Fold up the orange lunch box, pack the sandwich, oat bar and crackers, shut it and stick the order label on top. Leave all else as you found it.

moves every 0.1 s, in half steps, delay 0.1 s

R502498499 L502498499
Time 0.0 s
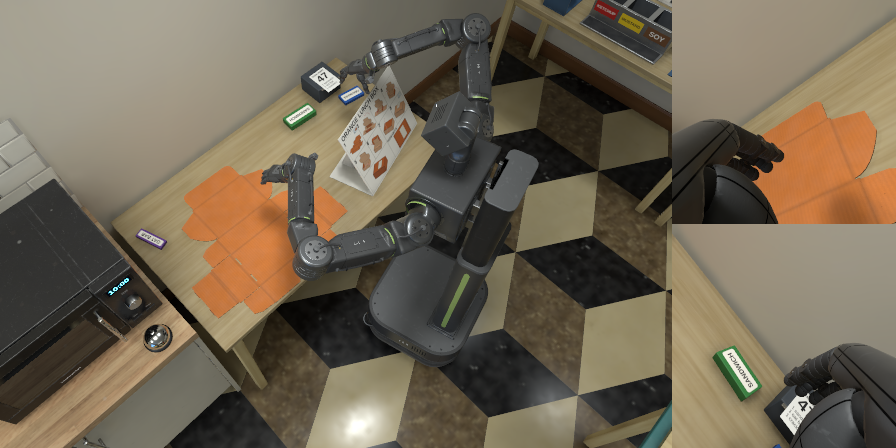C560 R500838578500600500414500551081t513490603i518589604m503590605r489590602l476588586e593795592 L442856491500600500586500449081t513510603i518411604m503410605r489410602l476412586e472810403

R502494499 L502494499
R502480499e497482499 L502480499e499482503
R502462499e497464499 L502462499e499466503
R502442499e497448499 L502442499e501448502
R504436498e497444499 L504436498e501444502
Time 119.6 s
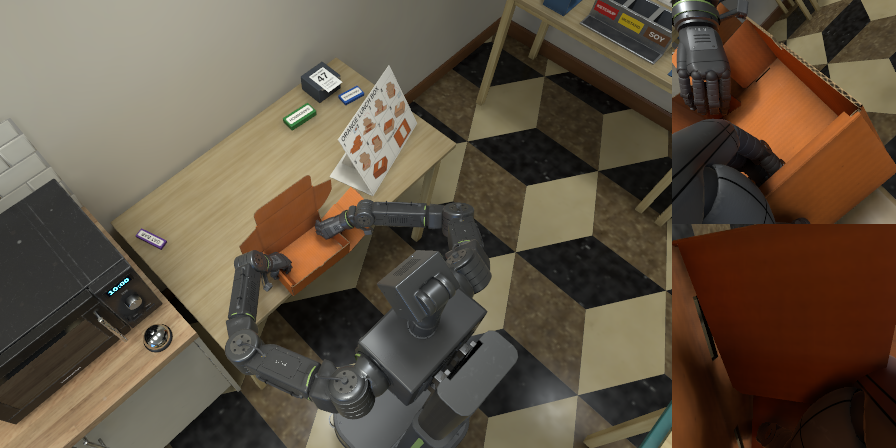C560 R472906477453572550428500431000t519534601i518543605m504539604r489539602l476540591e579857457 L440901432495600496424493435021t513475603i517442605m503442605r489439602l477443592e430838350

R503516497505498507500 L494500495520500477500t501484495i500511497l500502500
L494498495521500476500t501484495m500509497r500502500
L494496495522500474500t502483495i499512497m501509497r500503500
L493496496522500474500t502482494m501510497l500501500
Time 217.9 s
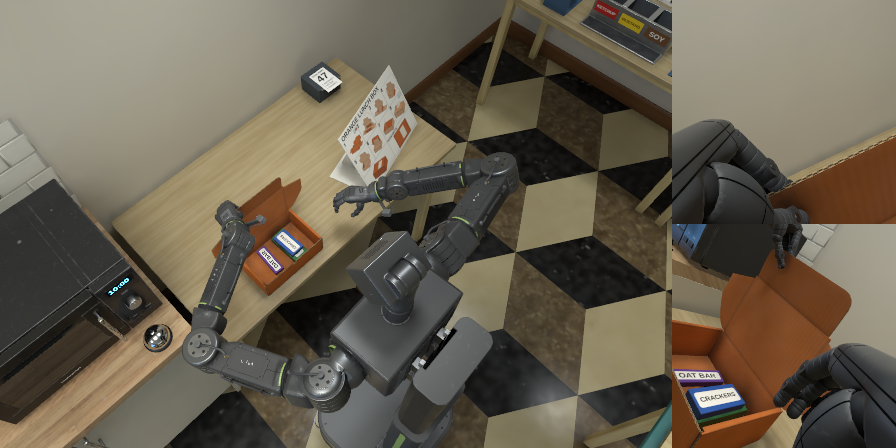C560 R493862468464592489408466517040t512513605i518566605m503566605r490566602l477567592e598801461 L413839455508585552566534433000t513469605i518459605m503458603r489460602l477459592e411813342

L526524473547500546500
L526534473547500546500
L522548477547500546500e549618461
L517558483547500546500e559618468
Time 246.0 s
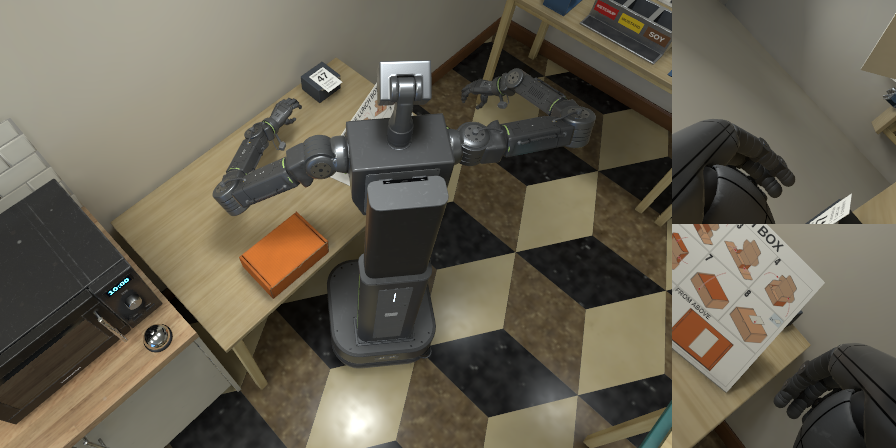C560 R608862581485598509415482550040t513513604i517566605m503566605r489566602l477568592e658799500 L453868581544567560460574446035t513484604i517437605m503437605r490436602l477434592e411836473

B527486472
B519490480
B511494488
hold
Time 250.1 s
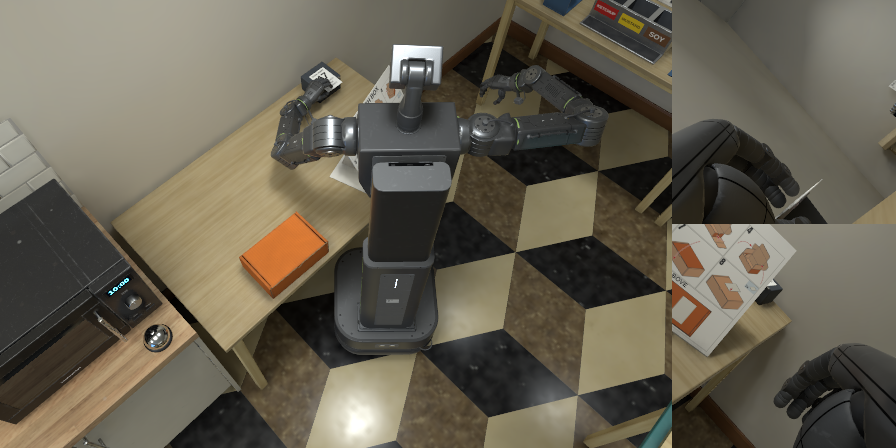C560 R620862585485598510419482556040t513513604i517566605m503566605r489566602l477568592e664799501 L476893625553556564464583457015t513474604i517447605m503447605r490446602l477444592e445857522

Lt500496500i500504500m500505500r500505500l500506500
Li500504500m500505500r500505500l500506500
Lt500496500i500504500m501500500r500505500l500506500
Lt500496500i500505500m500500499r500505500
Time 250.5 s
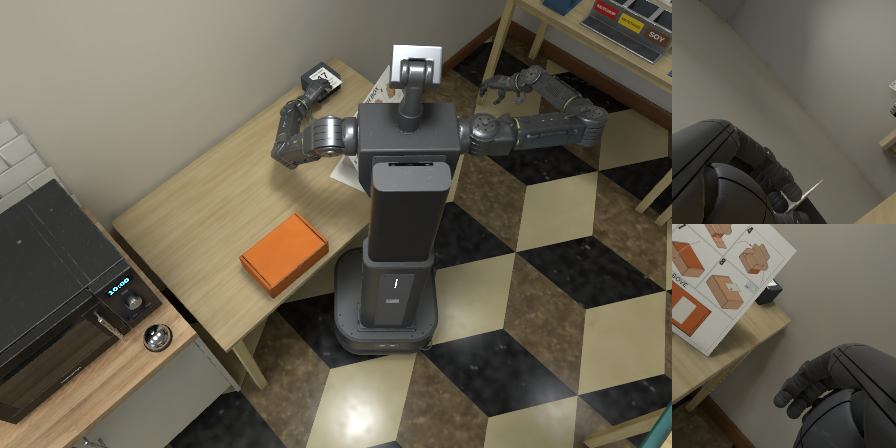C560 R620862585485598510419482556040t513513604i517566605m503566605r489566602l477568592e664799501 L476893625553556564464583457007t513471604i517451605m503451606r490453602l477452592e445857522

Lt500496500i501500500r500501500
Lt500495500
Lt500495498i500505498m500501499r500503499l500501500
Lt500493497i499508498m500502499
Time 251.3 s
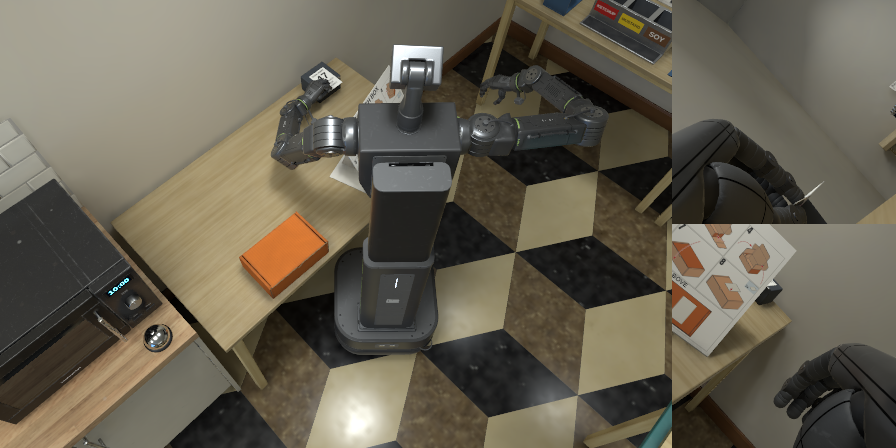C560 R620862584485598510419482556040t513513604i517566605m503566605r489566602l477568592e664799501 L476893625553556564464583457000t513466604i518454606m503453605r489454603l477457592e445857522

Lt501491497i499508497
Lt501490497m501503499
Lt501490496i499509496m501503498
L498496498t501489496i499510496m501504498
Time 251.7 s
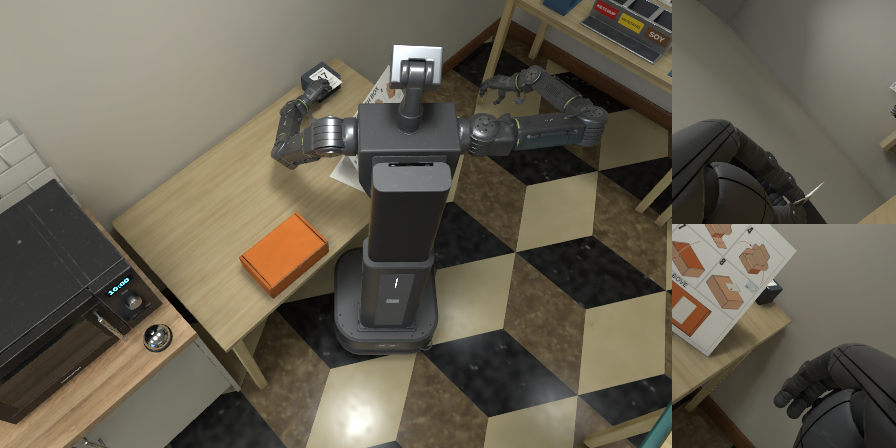C560 R620862584485598510419482556040t513513604i517566605m503566605r489566602l477568592e664799501 L476892625553556564464583457000t513465604i517454606m503453605r489454603l477457592e445857522

L496486500t502488495m500504498
L494472502t502487495i499511496
L490462505t502486494r501504498
L486452507t502486494i500512495m500503499l500501500
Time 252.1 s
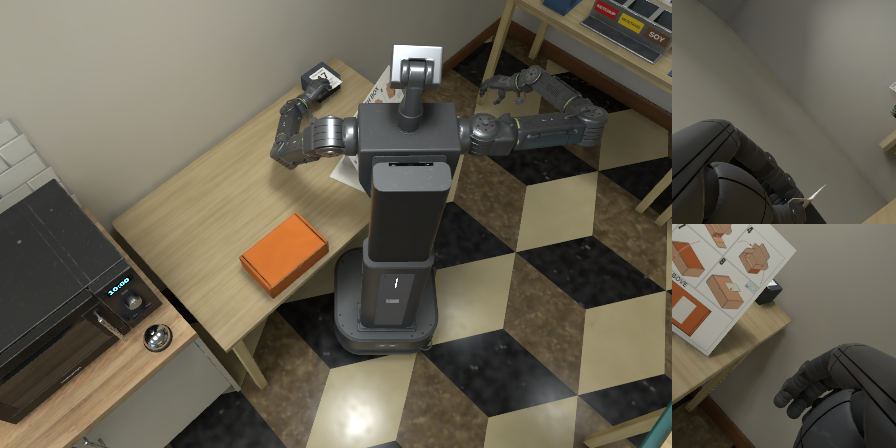C560 R620862585485598510419482556040t513513604i517566605m503566605r489566602l477568592e664799501 L476891625553556564464583457000t513464603i517455605m504454604r490455602l477457592e444857522

L485448509t502485493i499514494m500504498r500501500
L479442516t501484492i499515493
L475438522t501483492
L474432524
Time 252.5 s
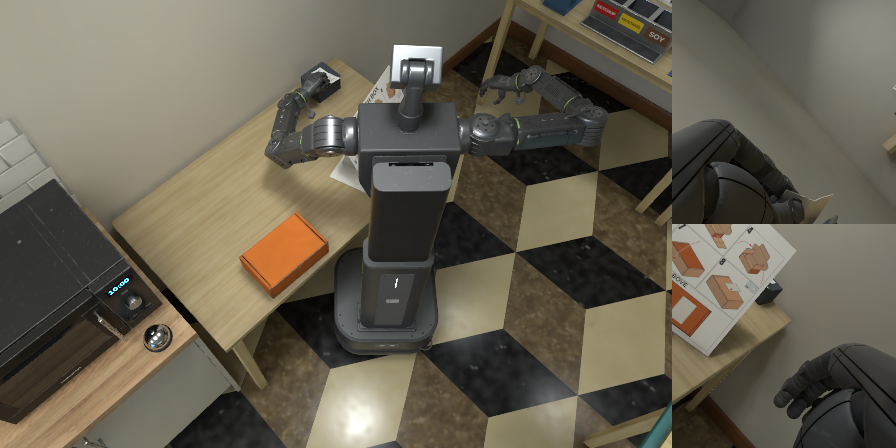C560 R620862584485598510419482556040t513513604i517566605m503566605r489566602l477568592e664799501 L474884627553556564464583457000t513463603i514455605m503456603r490457602l477458592e440854521

L475428520t503482491i502516492r500502499
L478416508t503481490i502517492m501504498
L481404489
L492400470t500480490i498516492m500504498
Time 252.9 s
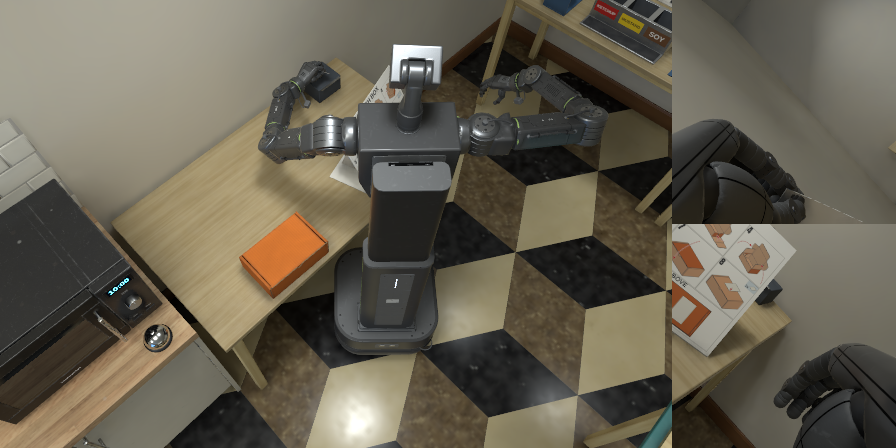C560 R620862585485598510419482556040t513513604i517566605m503566605r489566602l477568592e664799501 L470873631553556564464583457000t515463603i519456605m504456603r490457602l477458592e435849523

L507406453
L528420440
L549434428
L551450434
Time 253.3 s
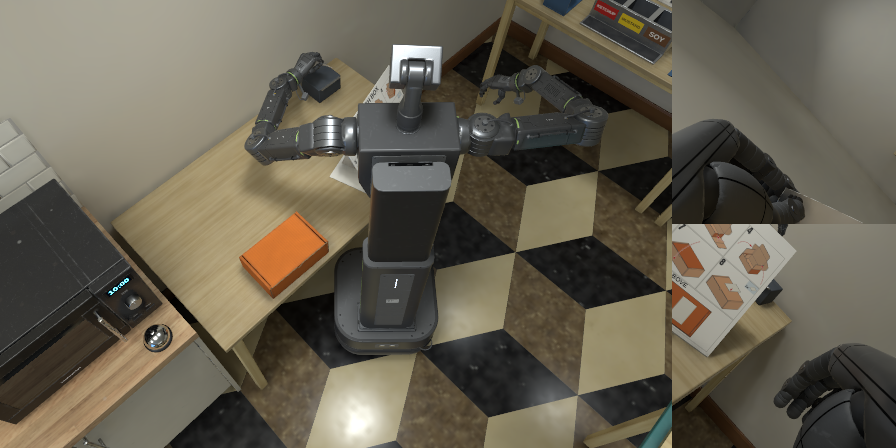C560 R620862585485598510419482556040t513513604i517566605m503566605r489566602l477568592e664799501 L470858625552556564464583457000t514463603i515455605m503456603r490458601l477458592e426843516

L539470453t501481491i501518492
hold
hold
hold
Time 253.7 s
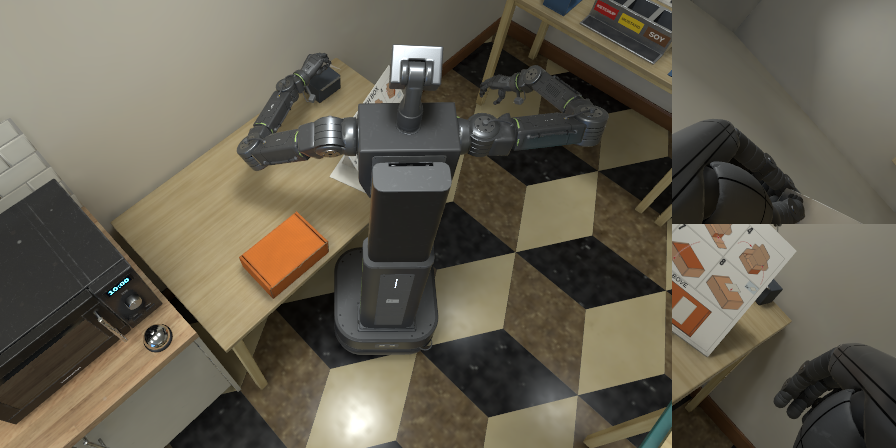C560 R620862584485598510419482556040t513513604i517566605m503566605r489566602l477568592e664799501 L477852617552556564464583457000t514463603i516455606m503456603r490458601l477458592e421840510

hold
hold
Lt499481490r501502499
L498498496
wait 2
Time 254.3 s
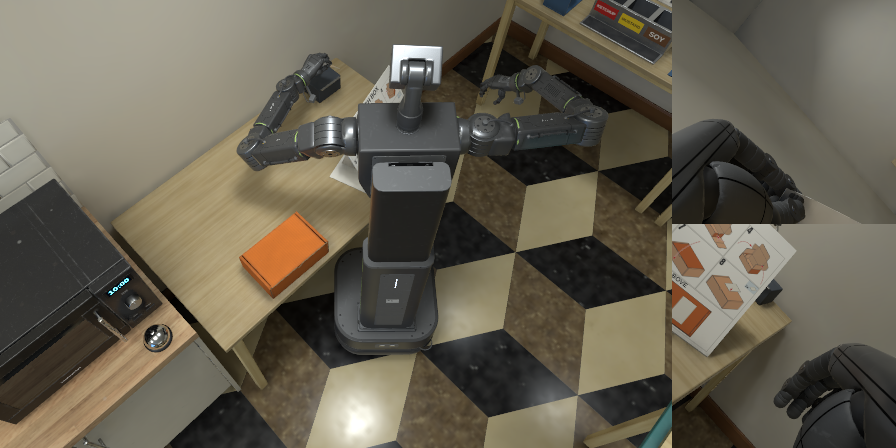C560 R620862585485598510419482556040t513513604i517566605m503566605r489566602l477568592e664799501 L477852617553556564464583457000t514463603i517455606m503456603r490458601l477458592e421841510

hold
Lt499482491r500502499
B496502504
B489505510
B480508519
B472511526
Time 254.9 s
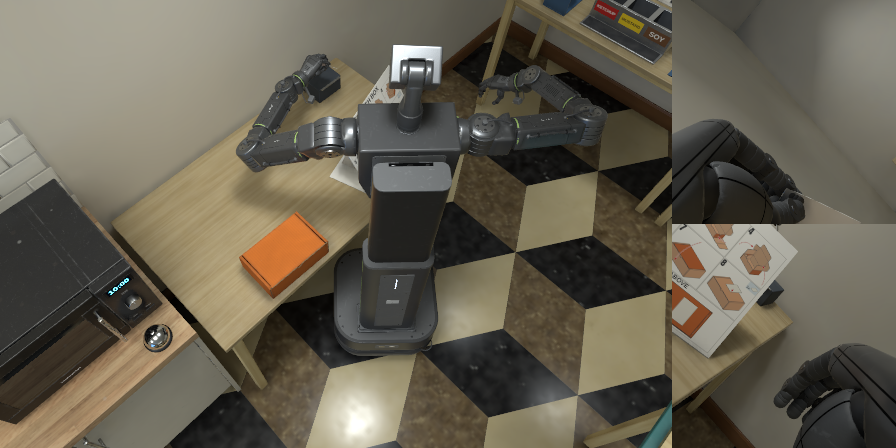C560 R618862585485598509418482555040t513513604i517566605m503566605r489566602l477568592e662799501 L475852615552556564464583456000t514463603i517455606m503456603r490458601l477458592e420840507

B464514534
B456517540
B450519546
B444520552
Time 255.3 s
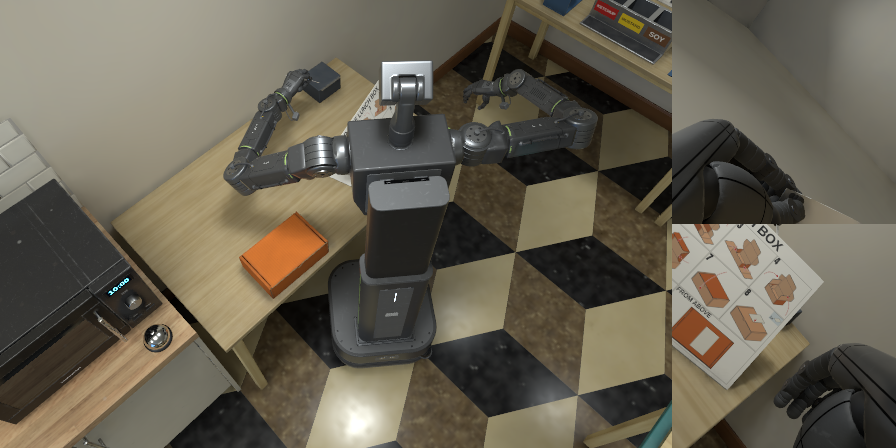C560 R602862577484598508414482547040t513513604i517566605m503566605r489566602l477568592e655799498 L457852594546556569469583453000t514463603i517455606m503456603r490458601l477458592e412840482

B440522556
Lt498483492i499518491 B435523560
B432525562
B430525565
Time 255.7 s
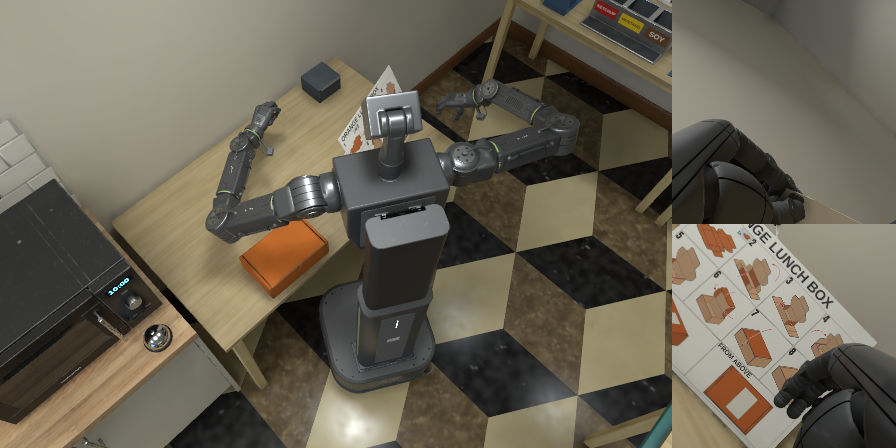C560 R577862562483598506407482533040t513513604i517566605m503566605r489566602l477568592e641799492 L431852556535556575476583449000t514463603i517455606m503456603r490458601l477458592e405840438

Lt498482491i498516492 B430525565
B430525565
B431524564
Li499517492m501503499 B433524562
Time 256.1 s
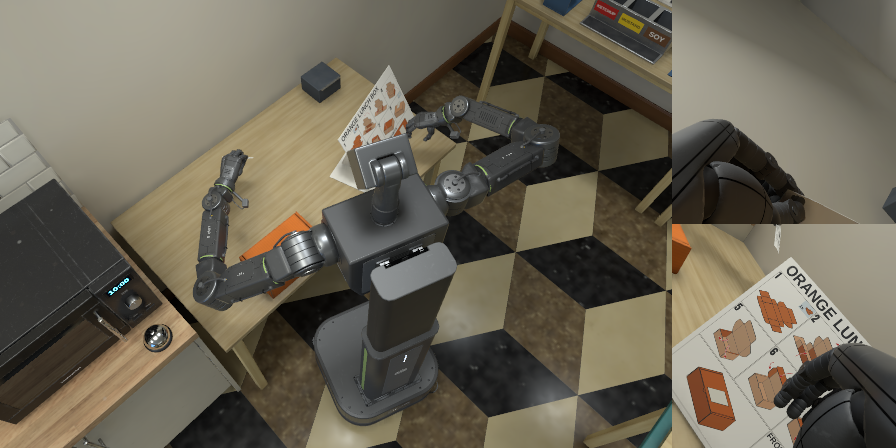C560 R551862538483598503403483515040t513513604i517566605m503566605r489566602l477568592e627799482 L408852506520556580486583446000t513463603i517456605m503456603r490457601l477458592e404840386

B437523559
B442522554
B447519549
B453517543
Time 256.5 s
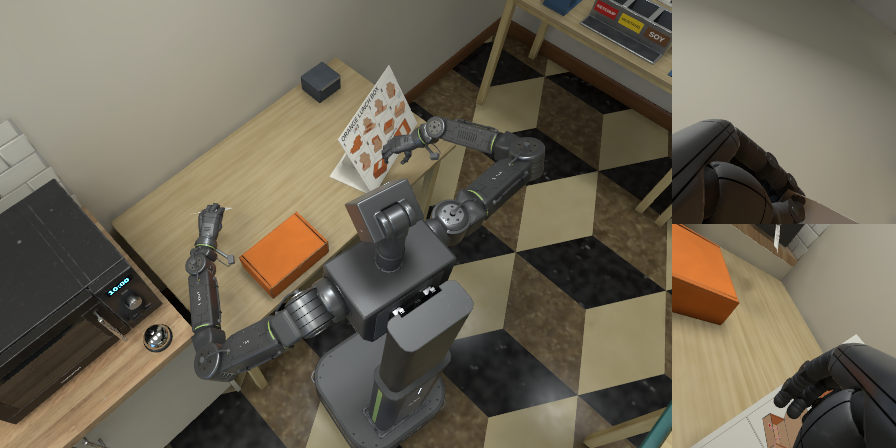C560 R531862514482598500402482499040t513513604i517566605m503566605r489566602l477568592e615799471 L396852457506556583496583444000t513463603i518456606m504456604r490457602l477458592e413840339

B460515537
B468513531
B476510523
B484507515
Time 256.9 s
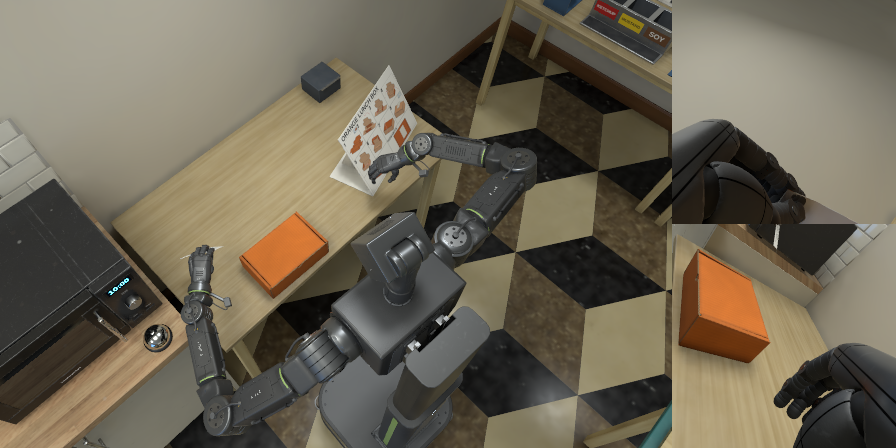C560 R521862496483598498402482488040t513513604i517566605m503566605r489566602l477568592e609799463 L393851425497556583502583444000t513463603i518456606m504456604r490457602l477458592e422841309

Lm500504498r500504498 B492503507
L500500503
hold
hold
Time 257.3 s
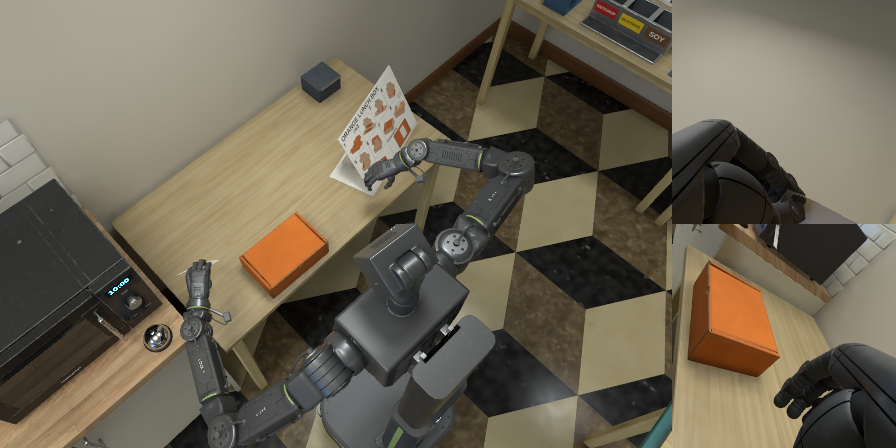C560 R519862491483598497403482485040t513513604i517566605m503566605r489566602l477568592e608799461 L393852417495556583503583444000t513463603i518456606m504456604r489457601l477458592e425841302

hold
hold
hold
hold
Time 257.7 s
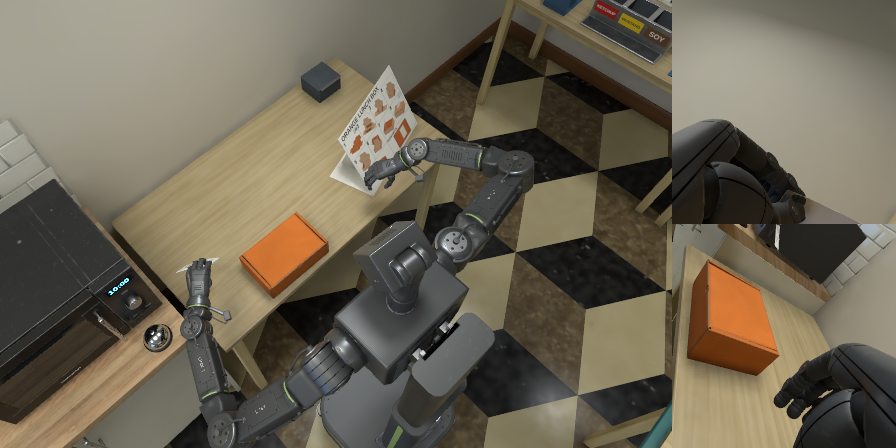C560 R519862492483598497403482485040t513513604i517566605m503566605r489566602l477568592e608799461 L393852417495556583503583444000t513463603i518456606m504456604r489457601l477458592e425840302

hold
hold
hold
Re497502500
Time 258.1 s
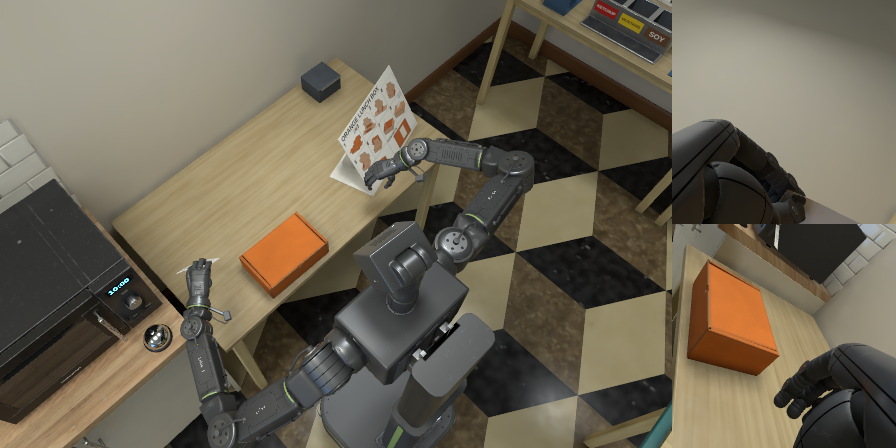C560 R519862492483598497403482485040t513513604i517566605m503566605r489566602l477568592e608799461 L393852417495556583503583444000t513463603i518456606m504456604r489457601l477458592e425840302

Re497502500
Re497502500 Lt498483492r501505498
Re497502500
Re497502500
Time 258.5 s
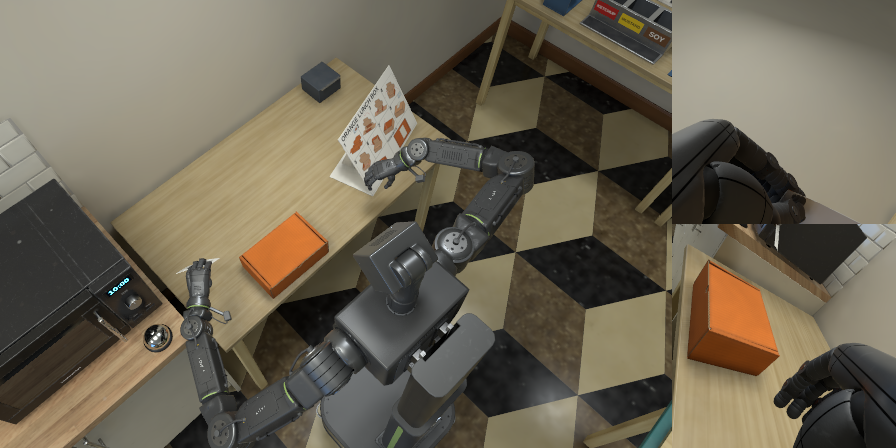C560 R519862492483598497403482485040t513513604i517566605m503566605r489566602l477568592e608800461 L393852417495556583503583444000t513464603i518456606m504456604r489458601l477458592e425841301

Re497500500
Re496500502
Re496500502
Re496502502
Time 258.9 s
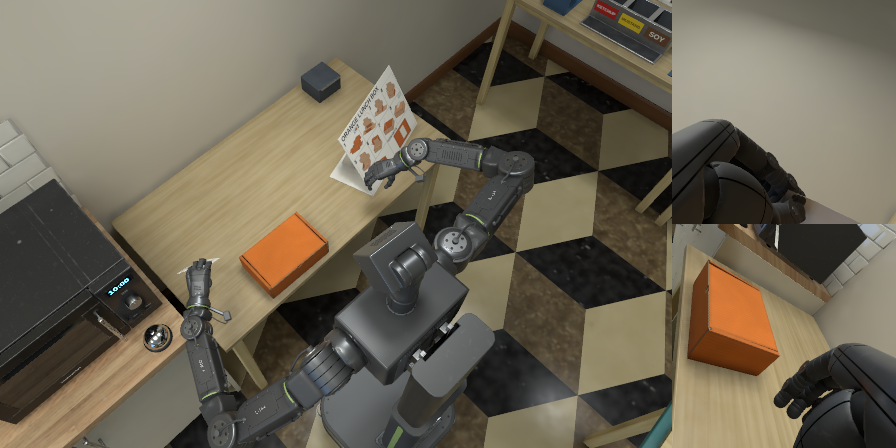C560 R519862492483598497403482485040t513513604i517566605m503566605r489566602l477568592e608800461 L393852417495556583503583444000t513464603i518456606m504456604r489458601l477458592e425841301

Re497502500
Re497502500
Re496500502
Re496500502
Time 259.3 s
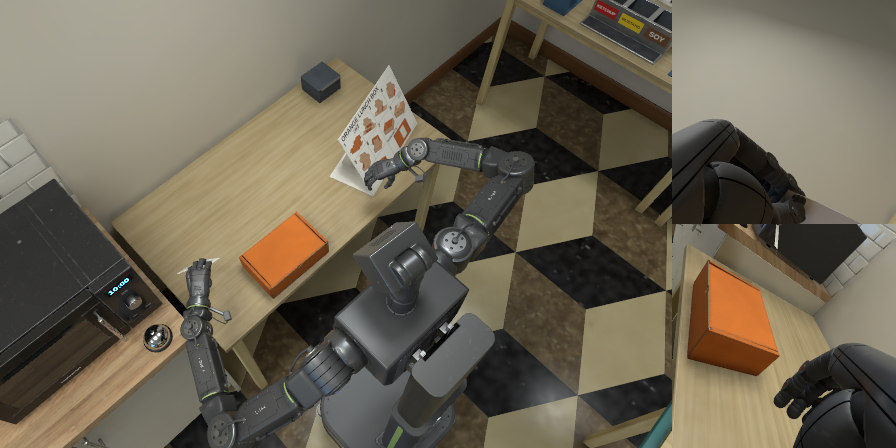C560 R519862492483598497403482485040t513513604i517566605m503566605r489566602l477568592e608800461 L393852417495556583503583444000t513464603i518456606m504456604r489458601l477458592e425841301

R500498497e496500502
R492494491499502504500e497502500 L510500503503500500500
R462478461495508519500e504500495 L546500517511498496500
R430462430489516535500e506500492 L586500531520494491500
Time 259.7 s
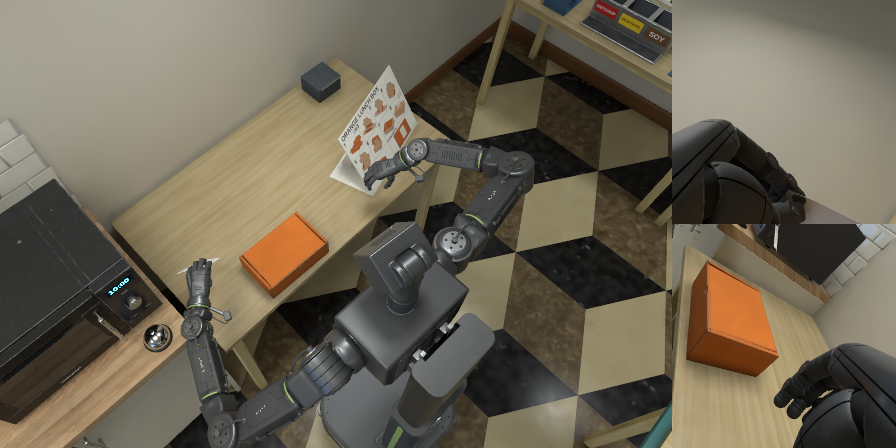C560 R518862491482598497403481486040t513513604i517566605m503566605r489566602l477568592e608800461 L393852418495556583503583444000t513464603i518456606m504456604r489458601l477458592e425841302

R406452406485524550500e507502495 L617500540527492486500i498517491r501505497
R397452398483526556500e496506502 L630498543531490484500
R395460397483528559500e497558497 L633498546531490484500e581578530
R394466401483528559500e498684455 L634498547533490485500e644606558
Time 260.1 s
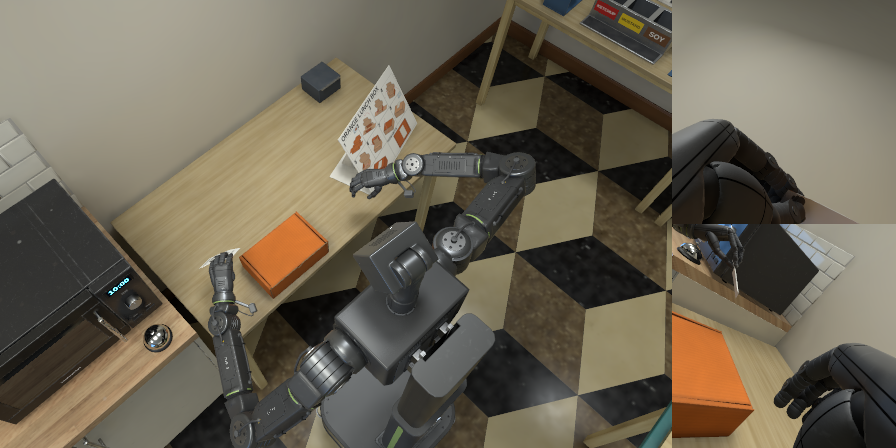C560 R502854476455589493411455500040t513513604i517566605m503566605r489566602l477568592e608800461 L413851425495542591512590459000t513464604i517456605m504457603r490459601l477458592e440857306

R391472396481530562500e486764416 L635502550532490482500
R380470387476538574500e464844360 L641504552532490482500
R384466395469556588500 L637502550532490482500
R400464424463576596500 L626498545530492486500
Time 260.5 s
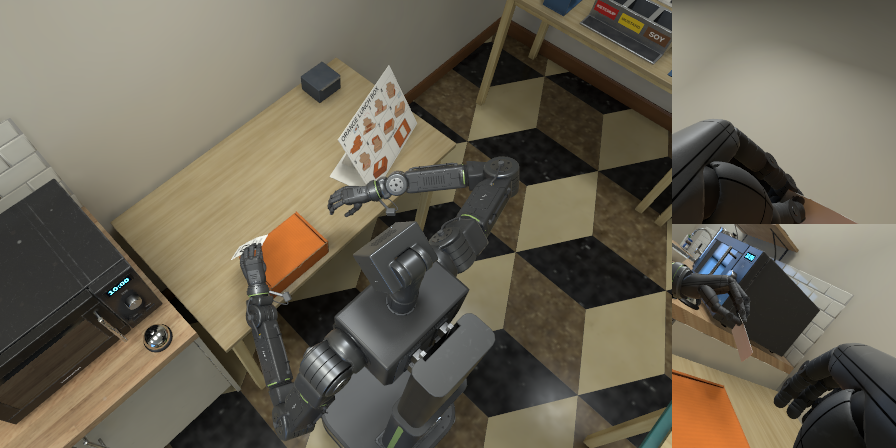C560 R485852458446583484417444492040t513513604i517566605m503566605r489566602l477568592e602810464 L431851433493528596521594473000t513464604i517456605m504457603r490459601l477458592e459869314

R422472460458590592500 L588498531523494490500
R434492480461586577500 L550496515
R412516475474556551500
R387528470488528531500 L501500498501500498500
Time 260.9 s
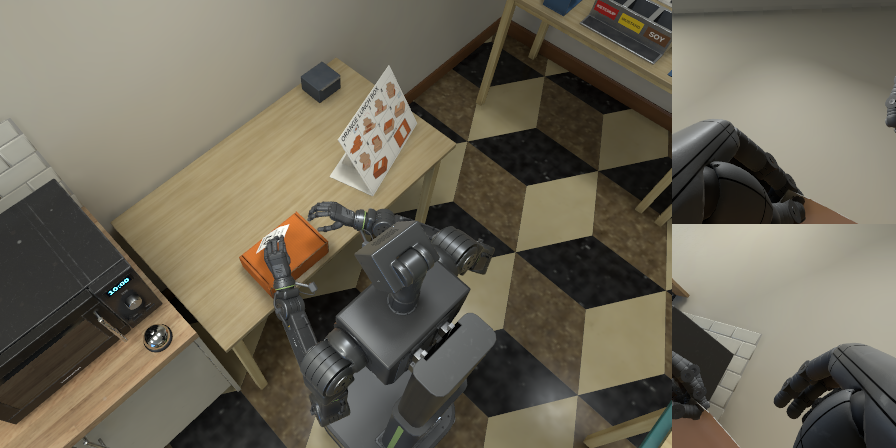C560 R469847449412547498455416530040t513513604i517566605m503566605r489566602l477568592e589862429 L445850438491517598527595486000t513464604i517456605m504457603r490459601l477458592e482874324

R405524480
hold
hold
hold
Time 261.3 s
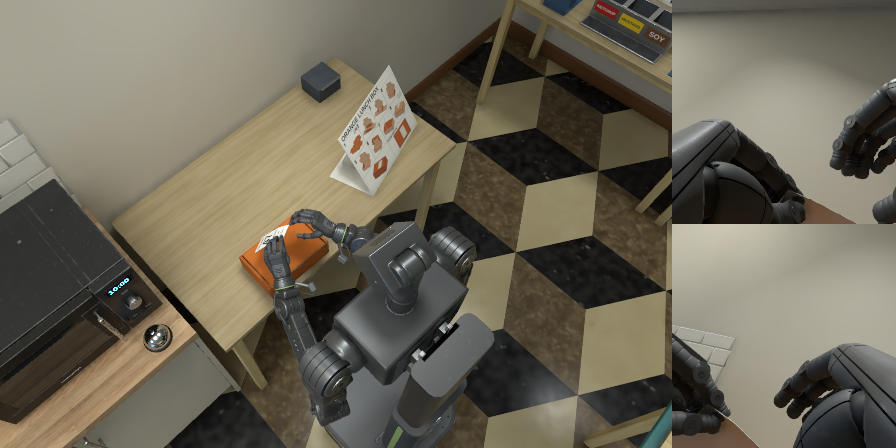C560 R456850446408538504466413536040t513513604i517566605m503566605r489566602l477568592e573872415 L445851438491517598527595485000t513464604i517456605m504457603r490459601l477458592e483874324

hold
hold
hold
R498500499
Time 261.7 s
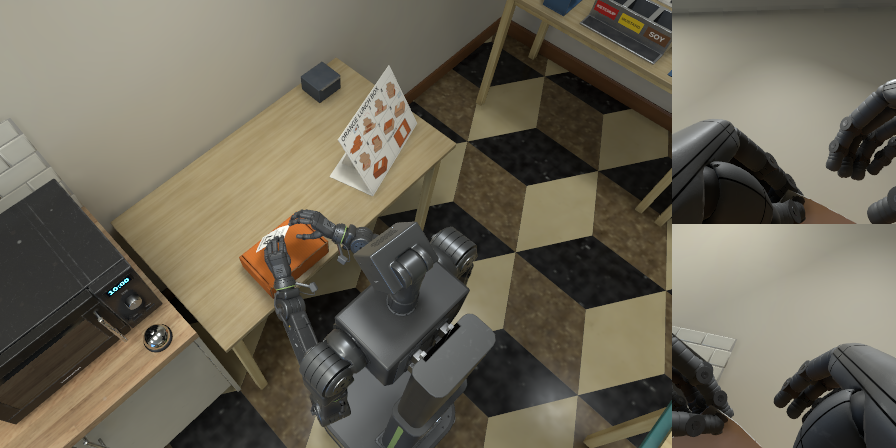C560 R456850446407538504466413536040t513513604i517566605m503566605r489566602l477568592e572872415 L445851438491517598527595486000t513464604i517456605m504457603r490459601l477458592e483874324

L500500500
hold
hold
R500500500
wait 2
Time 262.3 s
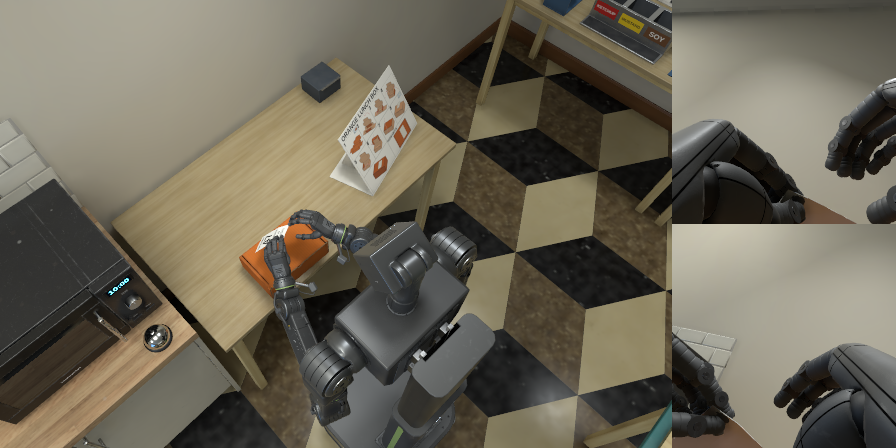C560 R455850446407538503466413536040t513513604i517566605m503566605r489566602l477568592e572872415 L445851438491517598527595486000t513464604i517456605m504457603r490459601l477458592e482874324

R500500497t500501500i500499500m500499500 Li499518491r501503498
R488504498t500504500i500498500r500498500l500498500
R478508498t501511499i500494500m500497500r500496500l500496500
R467512499t500501500i500499500m500499500
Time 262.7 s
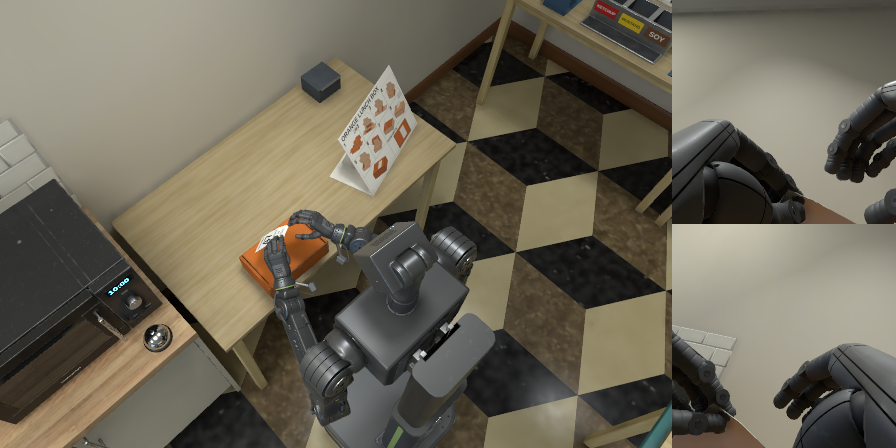C560 R454851446408538503466413536037t513515604i517564605m503565605r489565602l477567592e572872415 L445851438491517598527595486000t513464603i517456605m504457603r490459600l477458592e482874324

R464514499t500508498i500495499m500496499
R462514500t499498501i501500500m500498500
R464514499i501500500 Lr500502499
R474510500t500496501i500501500
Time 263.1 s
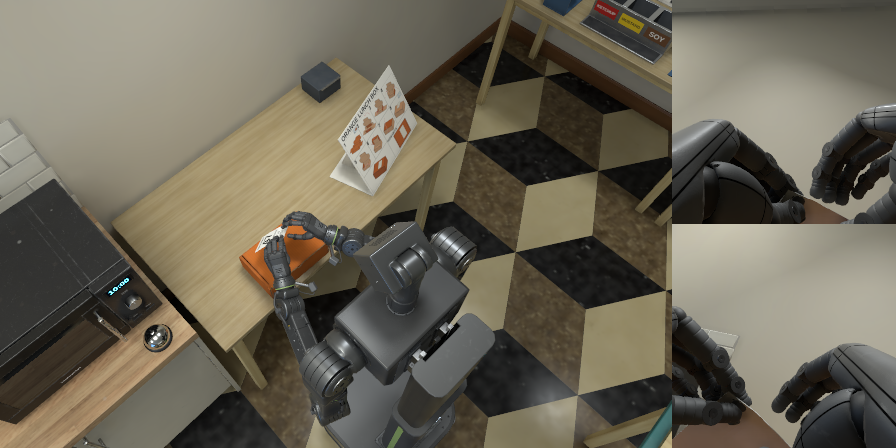C560 R449853446407538503466413536029t513520604i518561605m503562605r489562602l477564592e567872416 L445851438491517598527595485000t513464603i517456605m504457603r490459600l477458592e482874324

hold
hold
Rt500503500i500498500m500497500r500497500l500498500
R501498498t500505500i500496500m500495500r500495500l500496500
Rt500505500m500495500r500495500l500496500
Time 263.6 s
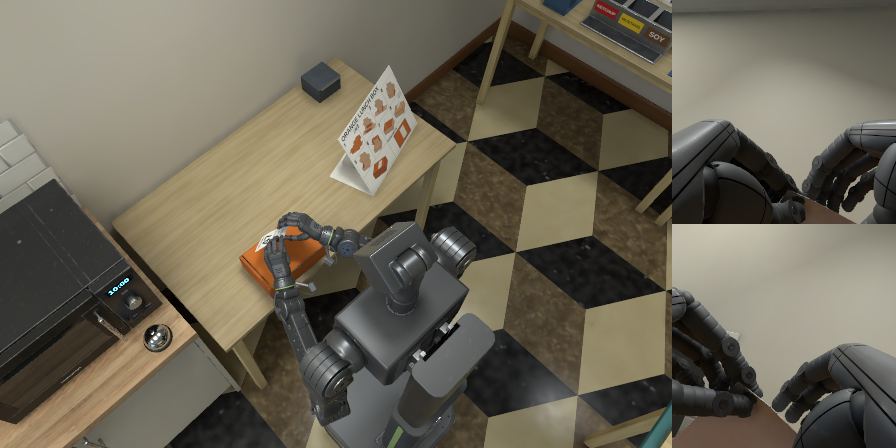C560 R446854446407538503466413536031t513517605i518561605m503561605r489562602l477564592e564872417 L445851438491517598527595486000t513464603i517456605m504457603r490458601l477458592e482874324

Rt500505500i500496500m500495500r500495500l500495500
Rt500504500i500496500m500495500r500495500l500495500
Rt500504500i500496500m500495500r500495500l500495500
Rt500504500i500496500m500495500r500495500l500494500
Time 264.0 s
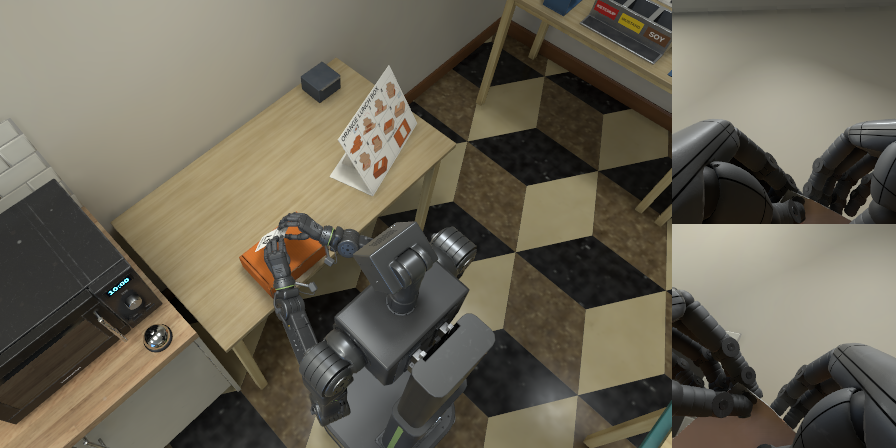C560 R446854446408538503466413536019t513524605i518556605m503555605r489555602l477558592e564872417 L445851438491517598527595485000t513464603i517456605m504457603r490458601l477458592e482874324

Rt500504500i500496500m500495500r500495500l500494500
Rt500505500i500496500m500495500r500495500l500494500
Rt500505500i500496500m500495500r500495500l500494500
Rt500505500i500496500m500495500r500495500l500494500
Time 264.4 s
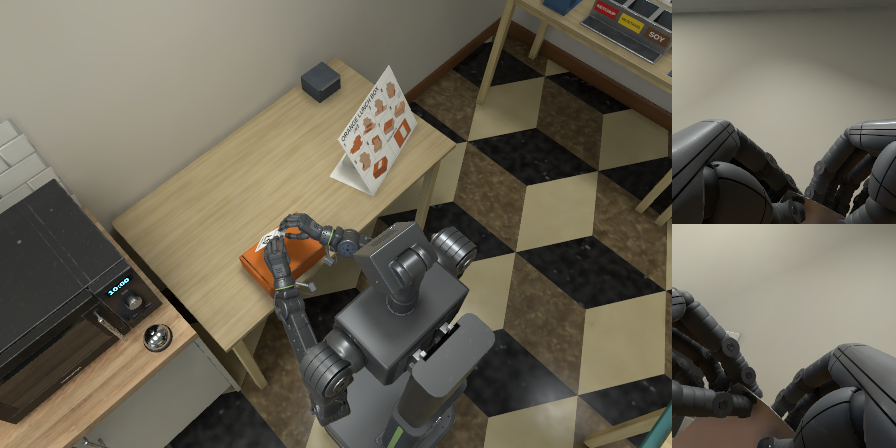C560 R446854446407538503466413536009t513528605i518551605m503549605r489549602l477551592e564872417 L445851438491517598527595486000t513464603i517456605m504457603r490458601l477458592e482874324

Rt500505500i500496500m500495500r500495500l500495500
Rt500505500i500496500m500496500
Ri500495500
Rr500498500l500499500
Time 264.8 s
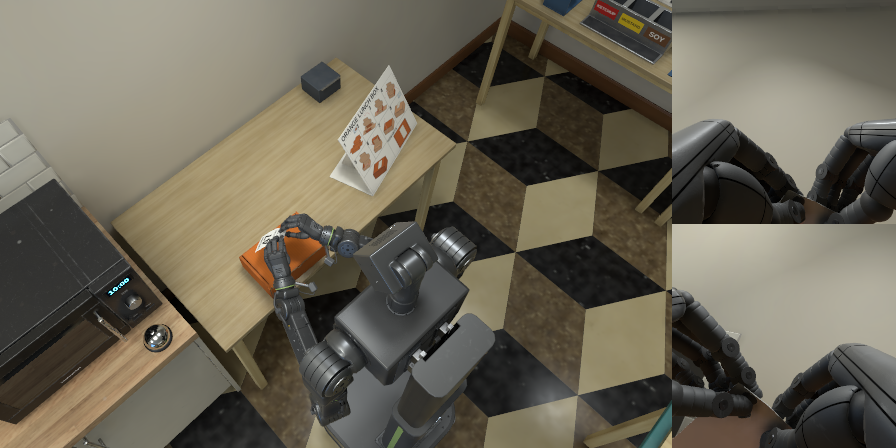C560 R446854446407538503466413536000t513533605i518546605m503544606r489543602l476544592e564872417 L445851438491517598527595486000t513464603i517456605m504457603r490458601l477458592e482874324

Rt500510496i500497498m500496498r500496500l500496500
Rt501517493i499494497m501495497
Rt502521490i499492495m501493496
Ri499491496
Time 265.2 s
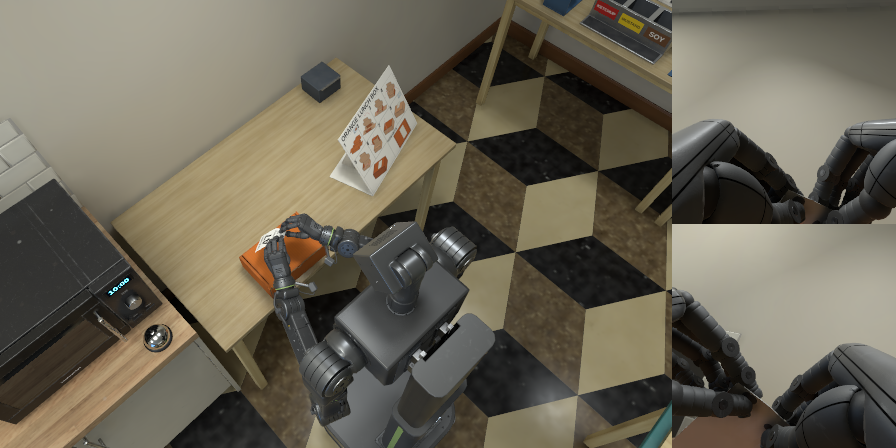C560 R446854446408538503466413536000t513535605i518545605m503543606r489540602l476541592e564872417 L445851438491517598527595486000t513464603i517456605m504456603r490458601l477458592e482874324

Ri499490496m500492496r500499500
hold
hold
Rt502519491i500489495m501492496
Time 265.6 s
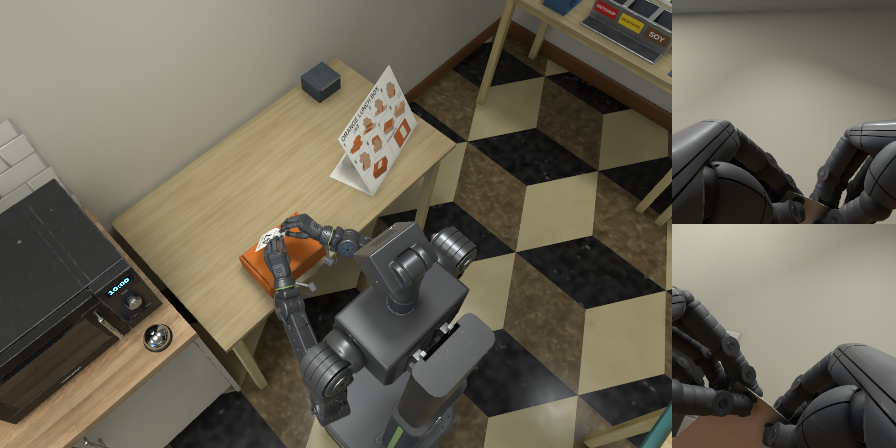C560 R446854446408538503466413536000t513537604i517545605m503543606r489538602l476540592e564872417 L445851438491517598527595486000t513464603i517456605m504456603r490458601l477458592e482874324

Ri500488495
R503498497t502520491 L504498498
Ri499487494
Rt501519491i498486493m501496498
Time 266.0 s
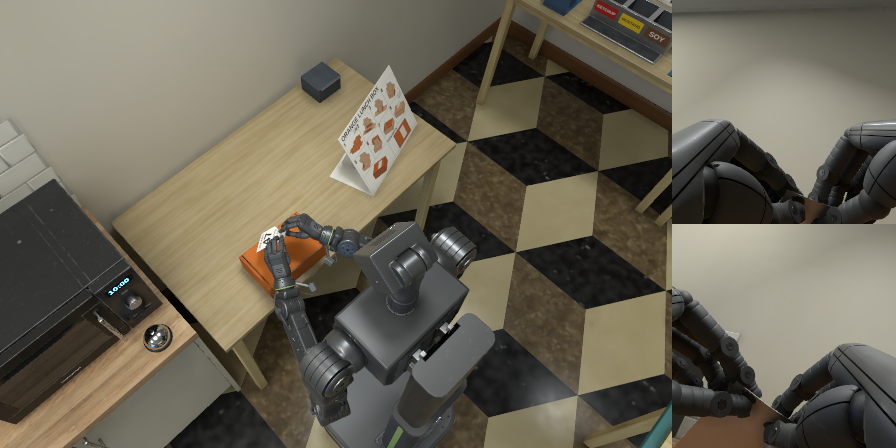C560 R446854446407538504466413536000t514538603i518545605m503539604r489538602l476540592e564872417 L445851438491517598527595485000t513464603i517456605m504457603r490458601l477458592e482874324

R503498497t501520490i497484492
Rt502521489i497483492
Rt501513494i500485494m501499500
Rt501514493
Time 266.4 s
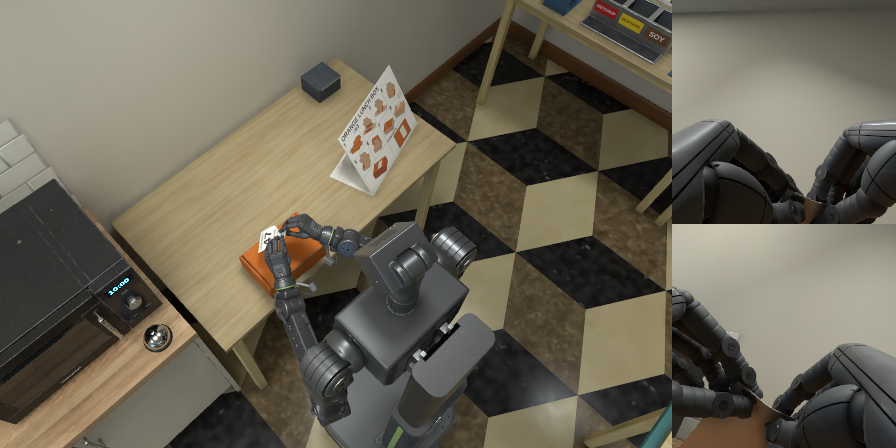C560 R446854446407538504466413536000t513540603i519546605m503538604r489538602l476540592e564872417 L445851438491517598527595485000t513464604i517456605m504457603r490458601l477458592e483874324

Rt502517491i497483492m501497498 Lt499491497i500510496m500501499r501502499
Rt502520490i497482491m500496498 L500496500t500499500i500500501m500501500r500501500
L499494502t500501500i500499500m500499500r500499500l500499500
L499492502t499501499i499498499m500498500r500498500l500498500
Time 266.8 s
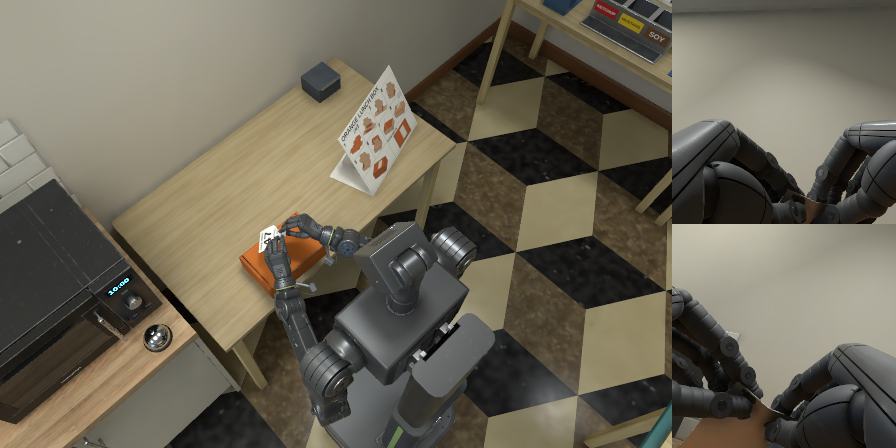C560 R446854446407538504466413536000t513540603i519546606m503539604r489538602l476540592e564872417 L445851438491518598527595485000t514465604i518455606m504456604r490458601l477458592e483874324

Ri497481491m501496498 L499492502t499502499i500496500m500497500r500497500l500497500
L500490500t499502499i500497499m500496500r500496500l500496500
Rt502514494i498485493m501498499 L498490499t499509500i500490499m500491501r499489501l500488500
Rt501513494 Lt499511500r500491501
